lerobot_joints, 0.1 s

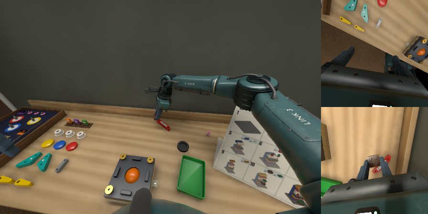R joints 94 19 -104 65 -70 69 132, 574 -57 959, 1 27 -96, 100 0 1, 30. L joints 143 88 -119 120 104 -109 33, 321 399 1102, 1 -1 -100, 0 -100 1, 110. Torso joints 413. Base. Camera 116 -12 1356, 80 -11 -59, -14 -99 0
{"right_j1.pos": 94.2, "right_j2.pos": 18.6, "right_j3.pos": -103.6, "right_j4.pos": 64.9, "right_j5.pos": -69.5, "right_j6.pos": 69.4, "right_j7.pos": 131.9, "right_grip.pos": 28, "left_j1.pos": 143.0, "left_j2.pos": 88.4, "left_j3.pos": -119.0, "left_j4.pos": 119.6, "left_j5.pos": 103.8, "left_j6.pos": -109.2, "left_j7.pos": 33.4, "left_grip.pos": 100, "t1.pos": 412.8, "forward.pos": 0.0, "left.pos": 0.0, "turn_left.pos": 0.0}

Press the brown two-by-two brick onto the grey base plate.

{"right_j1.pos": 97.4, "right_j2.pos": 25.9, "right_j3.pos": -102.9, "right_j4.pos": 70.0, "right_j5.pos": -68.4, "right_j6.pos": 72.6, "right_j7.pos": 131.3, "right_grip.pos": 18, "left_j1.pos": 143.0, "left_j2.pos": 88.4, "left_j3.pos": -119.0, "left_j4.pos": 119.6, "left_j5.pos": 103.8, "left_j6.pos": -109.2, "left_j7.pos": 33.4, "left_grip.pos": 100, "t1.pos": 412.8, "forward.pos": 0.0, "left.pos": 0.1, "turn_left.pos": 0.0}
